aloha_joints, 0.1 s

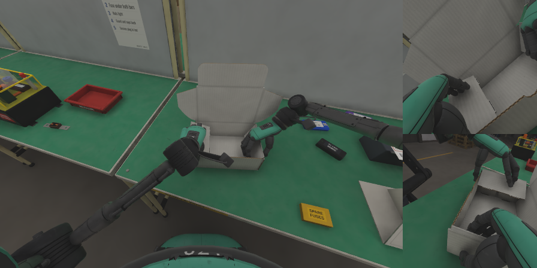R joints 69 53 -86 79 125 -75 -65, 408 -202 39, -43 6 -90, 6 100 3, 27, tips 15 29 123, 21 69 125, 4 73 125, -12 75 121, -27 73 109. L joints 18 21 -49 123 -11 -78 45, 430 6 77, 24 -3 -97, -95 17 -24, 96, tips 15 9 123, 21 -104 125, 4 -106 125, -13 -107 122, -28 -104 102. Torso joints 281. Base. Head 0 46. Camera 114 -1 530, 63 0 -77, 0 -100 0
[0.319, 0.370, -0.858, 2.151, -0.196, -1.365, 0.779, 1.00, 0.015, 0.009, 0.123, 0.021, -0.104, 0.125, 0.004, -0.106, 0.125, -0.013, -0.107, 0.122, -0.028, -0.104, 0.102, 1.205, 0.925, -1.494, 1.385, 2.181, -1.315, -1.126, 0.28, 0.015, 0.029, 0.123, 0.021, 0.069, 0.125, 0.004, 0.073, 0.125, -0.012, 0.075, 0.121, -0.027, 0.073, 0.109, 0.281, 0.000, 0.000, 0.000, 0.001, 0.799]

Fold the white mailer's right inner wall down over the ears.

[0.323, 0.361, -0.840, 2.113, -0.154, -1.388, 0.774, 0.87, 0.015, 0.007, 0.123, 0.021, -0.106, 0.125, 0.000, -0.093, 0.128, -0.013, -0.105, 0.123, -0.028, -0.104, 0.102, 1.128, 0.931, -1.423, 1.306, 2.317, -1.361, -1.298, 0.11, 0.015, 0.035, 0.122, 0.020, 0.060, 0.124, 0.004, 0.070, 0.124, -0.012, 0.074, 0.122, -0.027, 0.071, 0.109, 0.280, 0.000, 0.000, 0.000, 0.003, 0.799]
